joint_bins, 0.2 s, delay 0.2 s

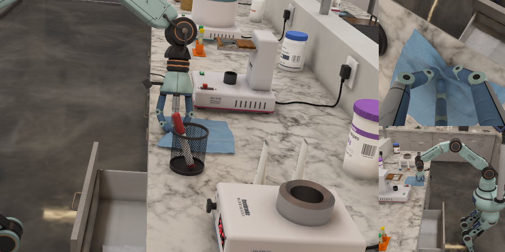R joints 4 40 75 -23 57 -79, 583 -123 916, 0 -34 -94, 3 94 -34, 14, tips 0 -14 147, 13 6 146, -14 6 146. Torso joints 253. Camera 492 -1365 1488, 10 91 -41, 99 -6 10

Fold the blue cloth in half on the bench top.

128 127 129 128 127 129 1 128 130 128 126 127 128 130 127 128 128
